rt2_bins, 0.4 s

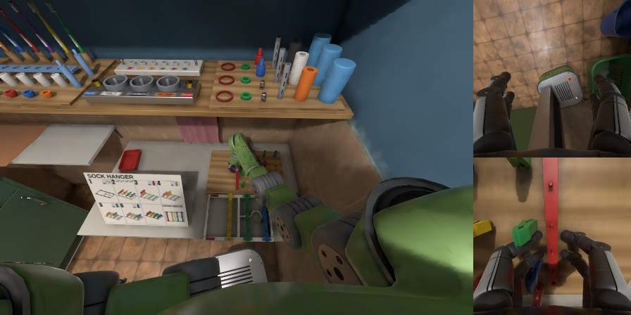R 598 -122 824, 0 0 -100, 22 98 0, 29, tips 19 -22 147, 18 23 147, -18 22 147, -18 -22 147. L 84 440 871, 0 0 -100, 91 -42 0, 126, tips 18 74 147, 18 -74 147, -18 -74 147, -18 74 147. Base. Head -12 54. Camera 105 -14 1654, 57 -12 -81, -20 -98 0

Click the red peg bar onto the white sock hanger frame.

0 128 128 128 128 128 128 205 128 130 128 128 126 128 128 126 128 128 130 128 128 128 128 128 128 128 0 128 128 128 128 128 128 128 128 128 128 128 128 128 128 128 128 128
